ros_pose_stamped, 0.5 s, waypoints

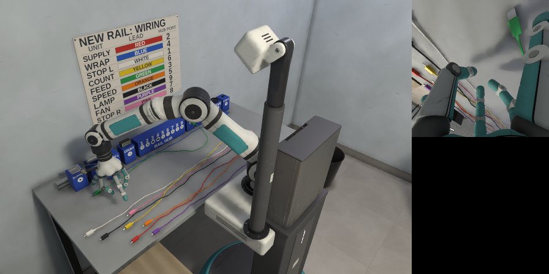R 503 388 59, -21 -3 -98, 11 -99 1, 33, tips 0 -25 146, 113 -37 129, 14 20 146, -14 19 146, -110 -36 132. Base. Camera -408 812 969, 57 -60 -57, -72 -69 1
pose: {position: {x: 0.5030, y: 0.3876, z: 0.0586}, orientation: {x: 0.993, y: 0.055, z: -0.105, w: 0.010}}
gripper: {position: 0.0325}
thumb: {thumb_x: 0.0000, thumb_y: -0.0245, thumb_z: 0.1465}
index: {index_x: 0.1128, index_y: -0.0366, index_z: 0.1291}
middle: {middle_x: 0.0143, middle_y: 0.0201, middle_z: 0.1464}
ring: {ring_x: -0.0139, ring_y: 0.0191, ring_z: 0.1462}
little: {little_x: -0.1100, little_y: -0.0358, little_z: 0.1318}
base: {forward: 0.0000, left: 0.0000, turn_left: 0.000}

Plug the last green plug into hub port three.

pose: {position: {x: 0.5371, y: 0.3990, z: 0.0877}, orientation: {x: 0.947, y: 0.314, z: -0.059, w: -0.039}}
thumb: {thumb_x: 0.0000, thumb_y: -0.0242, thumb_z: 0.1470}
middle: {middle_x: 0.0141, middle_y: 0.0199, middle_z: 0.1463}
ring: {ring_x: -0.0139, ring_y: 0.0192, ring_z: 0.1461}
little: {little_x: -0.1135, little_y: -0.0368, little_z: 0.1282}
base: {forward: 0.0001, left: -0.0001, turn_left: 0.000}
